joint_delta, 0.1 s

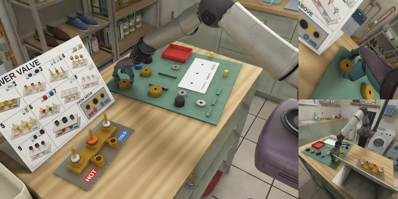R joints -3 63 -13 66 53 22 -54, 756 -9 894, 0 0 -100, 98 18 0, 41, tips 16 17 124, 24 74 125, 6 73 125, -10 40 65, -22 39 59. Torso joints 742. Base. Camera 115 682 1577, 45 -62 -64, -81 -59 0

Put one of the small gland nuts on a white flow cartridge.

R490474482508488521522483t503537488i498483496m500483493r500500497l501500497 B500500500
